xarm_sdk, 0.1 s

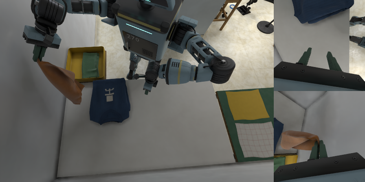R 573 -251 630, 73 -23 -65, 57 -33 75, 4. L 355 193 289, 13 1 -99, -98 -11 -13, 52. Base. Camera 679 267 1114, -32 -15 -94, -45 89 1
right.set_servo_cartesian([573.3, -251.1, 630.5, 130.6, -6.2, 66.8])
right.set_gripper_position(33)
left.set_servo_cartesian([355.0, 193.3, 289.5, -172.5, -0.1, -83.4])
left.set_gripper_position(402)
base.move(0.0, 0.0, 0.0)

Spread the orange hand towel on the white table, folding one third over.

right.set_servo_cartesian([573.2, -251.1, 630.7, 130.4, -6.2, 66.9])
right.set_gripper_position(0)
left.set_servo_cartesian([354.9, 193.3, 289.5, -172.5, -0.1, -83.4])
